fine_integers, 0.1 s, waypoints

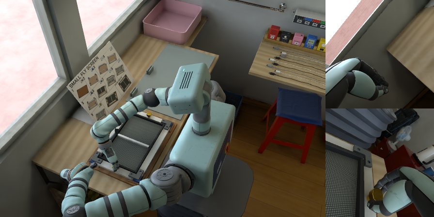R 406 68 59, 0 0 -100, -78 63 0, 22, tips 13 22 104, 18 56 105, 3 57 104. L 519 252 126, 9 0 -100, -100 1 -9, 0, tips 12 -35 104, 18 -42 105, 4 -41 105. Base. Camera -140 699 1384, 28 -60 -75, -91 -42 0
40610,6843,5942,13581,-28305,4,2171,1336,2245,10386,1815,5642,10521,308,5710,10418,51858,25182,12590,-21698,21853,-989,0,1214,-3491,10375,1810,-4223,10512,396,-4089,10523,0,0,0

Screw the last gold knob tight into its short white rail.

40543,6752,5945,3601,-31231,55,671,1414,3102,10226,1742,4978,10376,348,5610,10436,51831,25138,12611,-21689,21847,-969,0,1295,-3876,10278,1809,-3932,10421,402,-3985,10476,3,83,3
